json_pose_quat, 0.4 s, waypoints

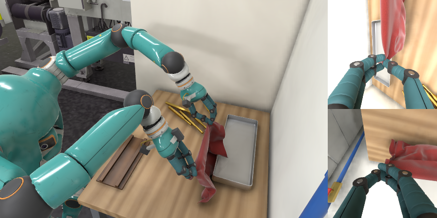R 646 -197 1051, 58 -19 -79, 10 98 -16, 0, tips 0 6 141, 12 -1 146, -12 -5 144. L 715 39 1048, 58 -19 -79, -76 24 -61, 0, tips 0 8 145, 12 -2 145, -12 -2 146. Base. Camera 606 -624 1583, -6 80 -60, 100 8 1
{"right": {"position": [0.646, -0.197, 1.051], "rotation": [0.311, 0.024, 0.946, -0.092], "gripper": 0.000, "thumb": [0.000, 0.006, 0.141], "index": [0.012, -0.001, 0.146], "middle": [-0.012, -0.005, 0.144]}, "left": {"position": [0.715, 0.039, 1.048], "rotation": [0.189, -0.559, 0.764, -0.260], "gripper": 0.000, "thumb": [0.000, 0.008, 0.145], "index": [0.012, -0.002, 0.145], "middle": [-0.012, -0.002, 0.146]}, "base": [0.000, 0.000, 0.000]}

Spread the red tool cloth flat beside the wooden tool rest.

{"right": {"position": [0.612, -0.186, 1.015], "rotation": [0.266, 0.023, 0.960, -0.081], "thumb": [0.000, 0.020, 0.132], "index": [0.012, -0.018, 0.136], "middle": [-0.012, -0.017, 0.137]}, "left": {"position": [0.680, 0.049, 1.013], "rotation": [0.163, -0.567, 0.777, -0.221], "thumb": [0.000, -0.016, 0.131], "index": [0.012, 0.014, 0.137], "middle": [-0.012, 0.016, 0.136]}}
